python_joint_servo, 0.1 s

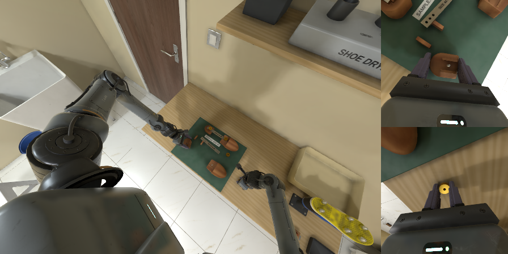R joints 42 21 -70 64 -66 -38 -156, 458 -144 19, 0 0 -100, 100 3 0, 24. L joints 52 61 -121 96 7 -4 -125, 359 266 35, 36 -49 -80, -81 -59 0, 65. Torso joints 593. Base. Camera 198 46 904, 26 32 -91, 77 -64 0
right.servo_j([0.735, 0.372, -1.223, 1.116, -1.146, -0.659, -2.719])
right.gripper.move(0.024)
left.servo_j([0.913, 1.062, -2.110, 1.683, 0.116, -0.062, -2.178])
left.gripper.move(0.065)
torso.move(0.593)
base.move(0.000, 0.000, 0.000)

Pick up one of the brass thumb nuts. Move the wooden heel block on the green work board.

right.servo_j([0.736, 0.372, -1.223, 1.118, -1.148, -0.660, -2.717])
right.gripper.move(0.000)
left.servo_j([0.912, 1.064, -2.109, 1.686, 0.117, -0.065, -2.176])
left.gripper.move(0.055)
